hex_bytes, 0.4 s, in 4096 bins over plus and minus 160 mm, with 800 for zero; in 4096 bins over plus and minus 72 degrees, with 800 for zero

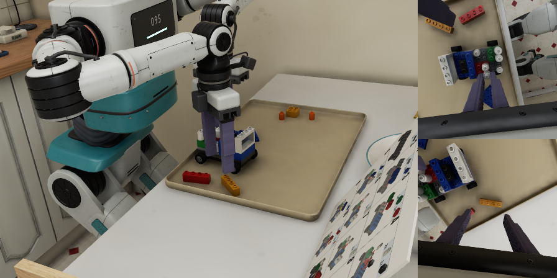R -10 473 838, 0 100 0, 41 0 -91, 74. L 4 471 1009, 0 100 0, -82 0 58, 14. Base. Camera 1310, -3 45 89, 100 7 0

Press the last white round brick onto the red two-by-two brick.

8008008008008008006BA8057FC86C800800800FF3800800800
